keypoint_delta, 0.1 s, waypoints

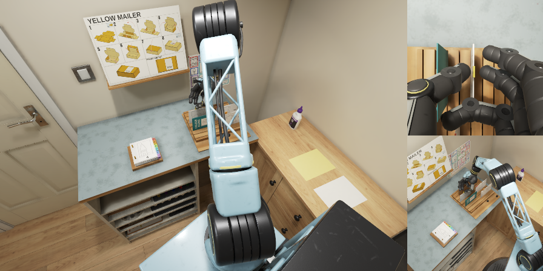R -36 735 877, -47 88 -10, -31 -6 95, 12, tips 0 -19 176, 30 19 178, 0 17 178, -30 -25 119. Camera 906, 0 76 65, 100 0 0

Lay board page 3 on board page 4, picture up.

R500528498500499500501500500t500501500i500500500m500500500r500500500
